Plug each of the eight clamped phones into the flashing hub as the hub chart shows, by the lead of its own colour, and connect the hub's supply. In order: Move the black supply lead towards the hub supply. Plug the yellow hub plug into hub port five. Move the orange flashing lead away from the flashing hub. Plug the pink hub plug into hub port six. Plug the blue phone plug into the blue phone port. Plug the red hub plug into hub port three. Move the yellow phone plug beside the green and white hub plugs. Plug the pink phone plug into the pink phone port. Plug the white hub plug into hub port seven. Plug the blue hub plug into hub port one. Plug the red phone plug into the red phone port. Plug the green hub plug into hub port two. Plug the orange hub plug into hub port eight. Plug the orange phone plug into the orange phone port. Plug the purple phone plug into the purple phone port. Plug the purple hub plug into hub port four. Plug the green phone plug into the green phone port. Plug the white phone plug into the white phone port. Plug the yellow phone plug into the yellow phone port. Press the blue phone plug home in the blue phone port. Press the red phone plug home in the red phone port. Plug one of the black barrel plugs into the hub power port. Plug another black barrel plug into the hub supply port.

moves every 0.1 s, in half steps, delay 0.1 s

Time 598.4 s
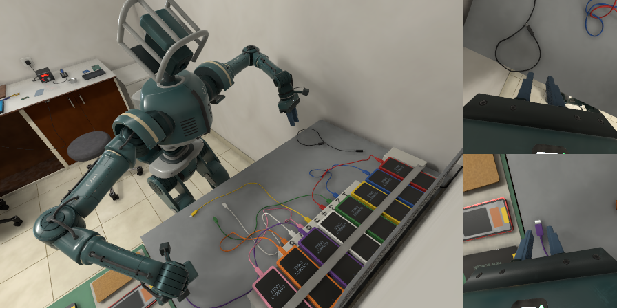C541 R437687316479594528580500561028e381616327 L555665480527594478437500422027e511609562

R500530500
R500522500
hold
hold
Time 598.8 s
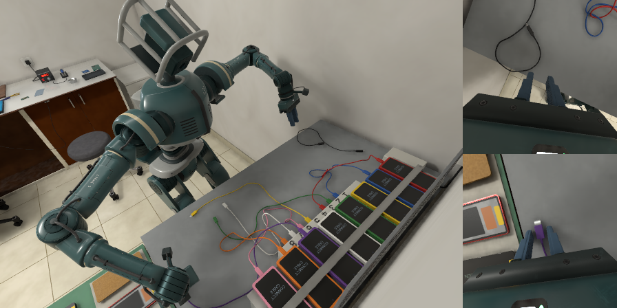C541 R437691316479594528580500560028e382617327 L555665480527594478437500422027e511608562

R500506500500500500472
hold
hold
hold
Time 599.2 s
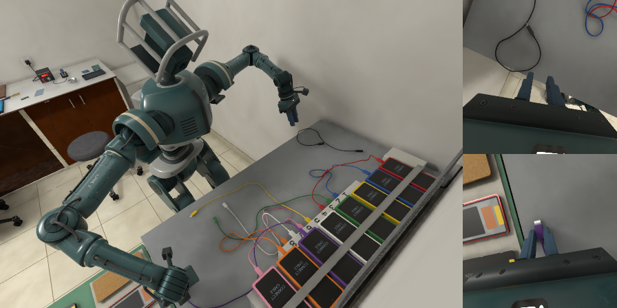C541 R437691315479594527580500560015e382617327 L555665480527594478437500422027e511608561

hold
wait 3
R501482502502502499500
R507456503500506500500
R528436513500522500500
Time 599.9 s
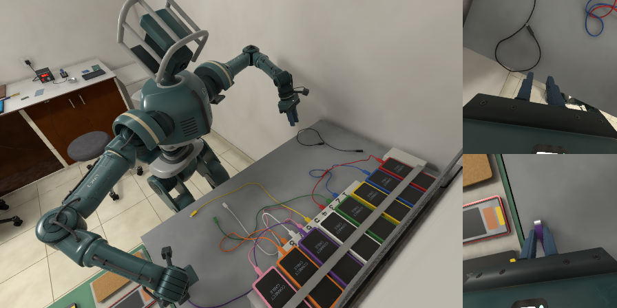C541 R438689315480594528581500559015e382617327 L555665480527594478437500422027e511609562

R551434527500538500500
R569448537500548500500
R579462542500554500500
R579472542501558502500
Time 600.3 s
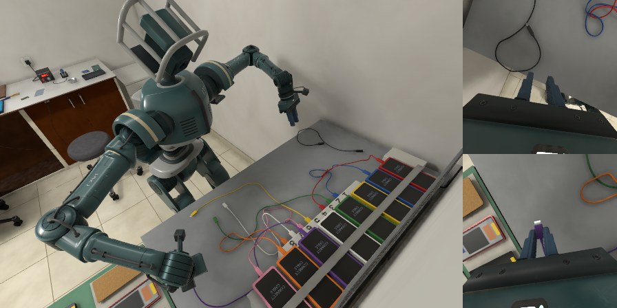C541 R449676322489594532594500533015e383616326 L555665480527594478437500422027e511609562

R576474541500560500500
R574474541500562500500e520500494
R573474539500564500500e520496494
R570476538502564499500e518500495
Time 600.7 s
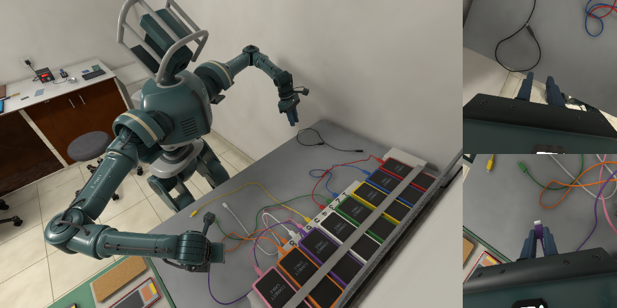C541 R468670332506594533598500482015e390617324 L555665480527594478437500422027e511608561

R567478538502564499500e523498495
R568476535500566500500e523500495
R568476535500568500500
R566478536500568500500
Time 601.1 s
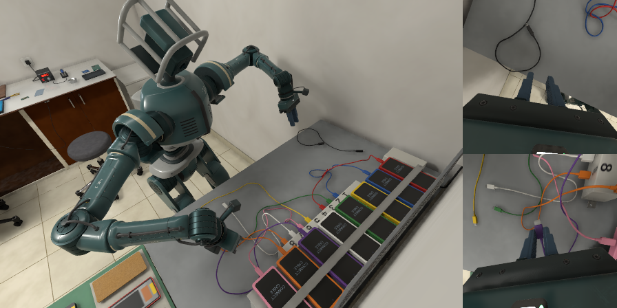C541 R481665338520594528582499443015e394617324 L555665480527594478437500422027e511609562

R565478534500566500500
R565478534501566502500
R566476536500568500500
R566478536500568500500
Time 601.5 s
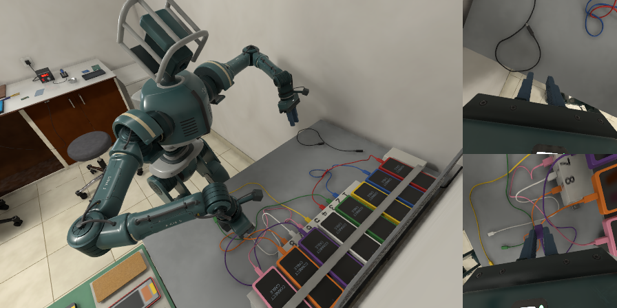C541 R497660347531594513540500408015e407618322 L555665480527594478437500422027e511609562

R568478535500568500500
R568478535500566500500e592492510
R569476537500566500500e595486515
R571476537500566500500
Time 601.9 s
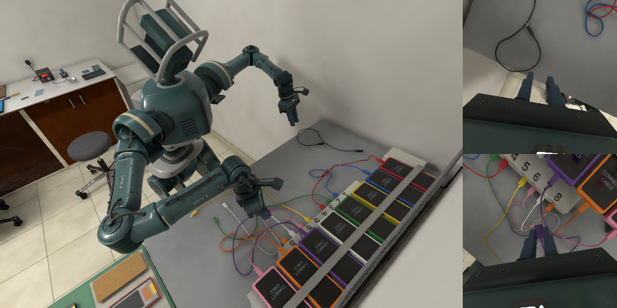C541 R509655354534594499498500400015e421618323 L555665480527594478437500422027e511609561

R573478539500564500500
R575482540500562500500
R579488542500560500500
R586492545499556498500
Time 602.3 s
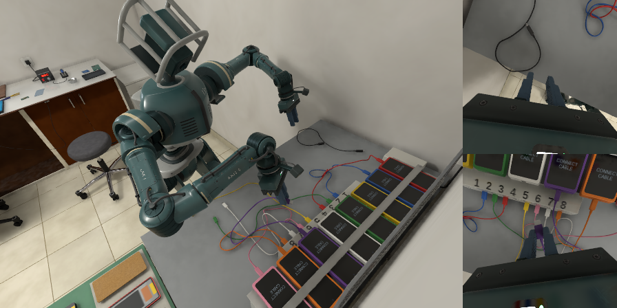C541 R525651363530594484452500412015e444615331 L555665480527594478437500422027e511609561

R590500547499552498500
R590520547499544498500
R583544544499532498500
R558584527501518497500e544530557
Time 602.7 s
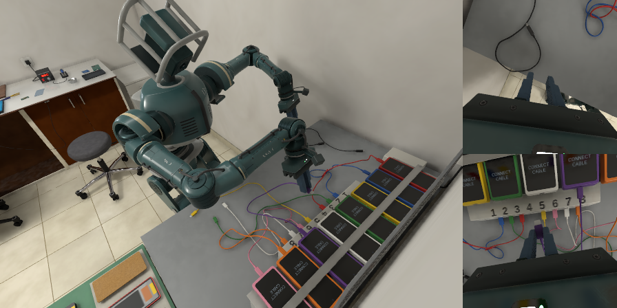C541 R544653373522594474424499435015e466614348 L555665480527594478437500422027e511609561

R527614509e511550524
R508622497e498554508
R502608496
R501574497
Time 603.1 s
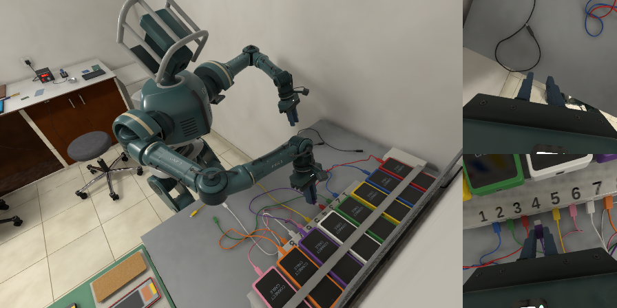C541 R550676375521594473421500439015e471622356 L555665480527594478437500422027e511609561

R501542497
R502520496
R502510496
hold
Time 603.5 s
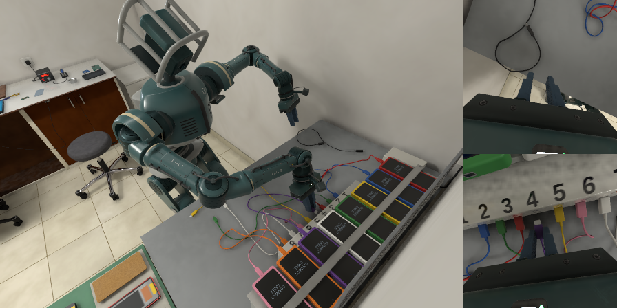C541 R551685374522594473421500438015e471628358 L555665480527594478437500422027e511609562

R500502500
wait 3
R501500497
R500500493499502503500
R501500490
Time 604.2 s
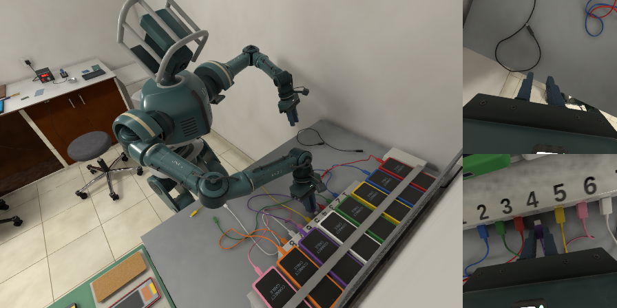C541 R551685374521594473421500438015e471628358 L555665480527594478437500422027e511609562

R503500491
R506500491
R507500493
R507500493
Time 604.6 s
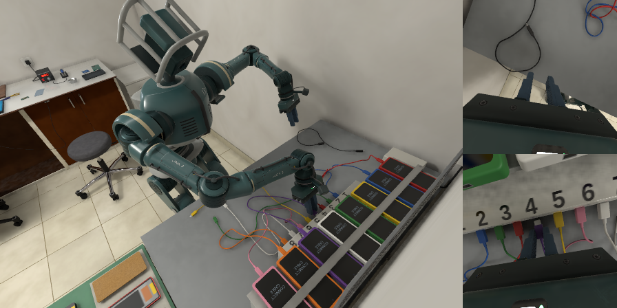C541 R552685372520594473421499439015e471628358 L555665480527594478437500422027e511609562

R507500493
R506500491
R505502490
R507502488
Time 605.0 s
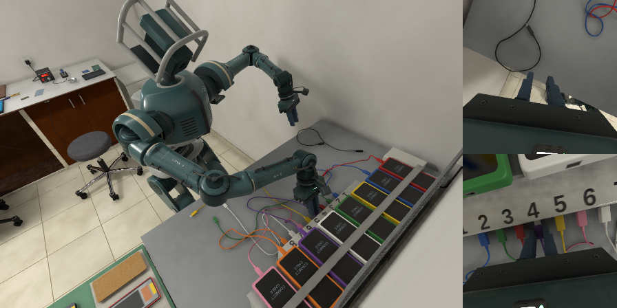C541 R552685371520594473421499439015e472627359 L554665480527594478437500422027e511609562

R510502486
R512502485
R513502482
R514502481
